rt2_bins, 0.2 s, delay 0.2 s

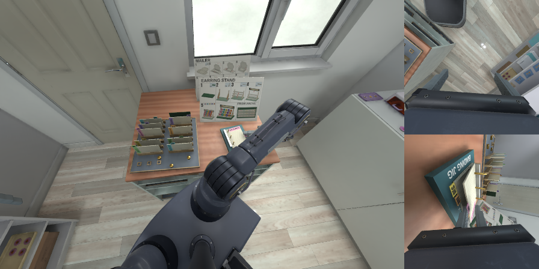R 159 -590 50, 80 49 -33, 19 31 93, 16. L 471 357 301, 0 0 -100, 0 100 0, 110. Base. Head -46 56. Camera 21 -53 755, 39 -40 -83, -72 -69 0

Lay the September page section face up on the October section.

0 139 134 139 112 131 138 219 128 128 128 128 128 128 0 128 128 128 128 128
